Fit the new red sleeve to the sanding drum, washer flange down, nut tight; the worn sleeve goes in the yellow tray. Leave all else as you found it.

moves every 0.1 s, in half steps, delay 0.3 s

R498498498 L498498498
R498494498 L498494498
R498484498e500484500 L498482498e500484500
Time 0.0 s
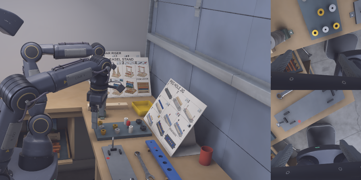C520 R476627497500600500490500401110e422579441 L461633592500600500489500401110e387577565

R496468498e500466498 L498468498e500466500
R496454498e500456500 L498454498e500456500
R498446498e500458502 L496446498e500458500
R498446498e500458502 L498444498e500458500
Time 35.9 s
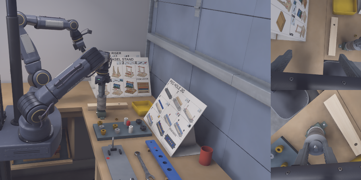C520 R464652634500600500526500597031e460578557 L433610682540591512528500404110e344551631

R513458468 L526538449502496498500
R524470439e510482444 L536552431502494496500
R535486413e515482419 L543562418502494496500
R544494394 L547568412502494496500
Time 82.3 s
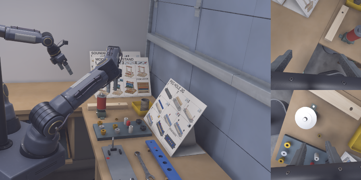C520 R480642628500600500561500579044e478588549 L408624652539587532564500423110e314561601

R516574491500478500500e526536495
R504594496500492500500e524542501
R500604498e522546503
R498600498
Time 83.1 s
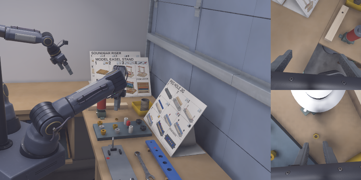C520 R488671624500600500526501596032e487600547 L408624652539587532564500423110e314561601

hold
hold
hold
R498508498500498500494
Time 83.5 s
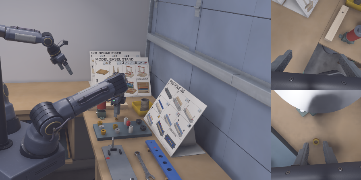C520 R488679624500600500526500596032e489604547 L408624652539587532564500423110e314561601

R500518498
R500524498500496500500
R500520498
R498518498
R500514498
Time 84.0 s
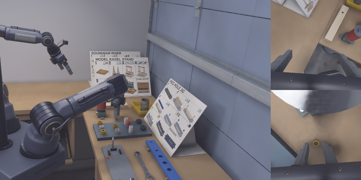C520 R488682624500600500525500597032e489605548 L408624652539587532564500423110e314561601

hold
hold
R498498498502500498474
hold
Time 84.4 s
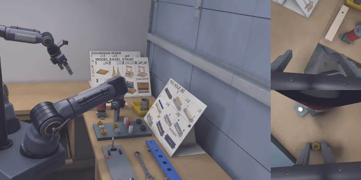C520 R488686624500600500524500597026e489607548 L408624652539587532564500423110e314561601

R500498498500500500500
hold
hold
hold
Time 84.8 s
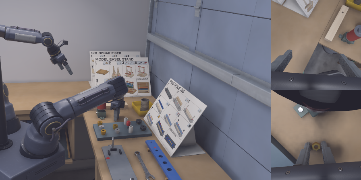C520 R488686624500600500524500597026e489607548 L408624652539587532564500423110e314561601

hold
hold
R498482498
R498462498e500492496
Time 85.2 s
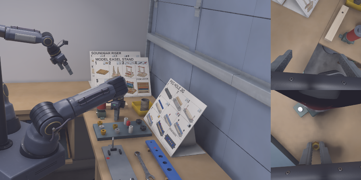C520 R488686624500600500524500597016e489607548 L408624652539587532564500423110e314561601

R500434498
R502412498
R498398498
R498392498
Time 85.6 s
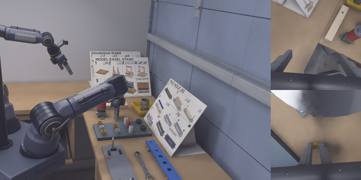C520 R488681624500600500524500597016e489605548 L408624652539587532564500423110e314561601

R500390498
R494392500
R470412509e475476515
R443436520500502500500
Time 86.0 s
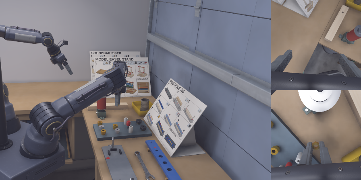C520 R488659624500600500524500597016e486596546 L408624652539587532564500423110e314561601

R417468529
R403488536500502500500
R415506531
R439512522
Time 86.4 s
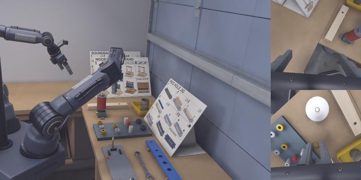C520 R480642627500600500525500597016e481590548 L408624652539587532564500423110e314561601

R466518511
R488520502
R498514498
hold
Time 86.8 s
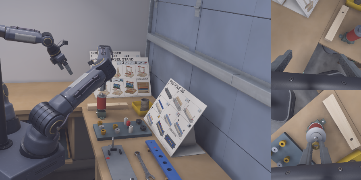C520 R464644634500600500526500597016e474589555 L407624652539587532564500423110e314561601

hold
hold
R500502496
R500506498
R500508498
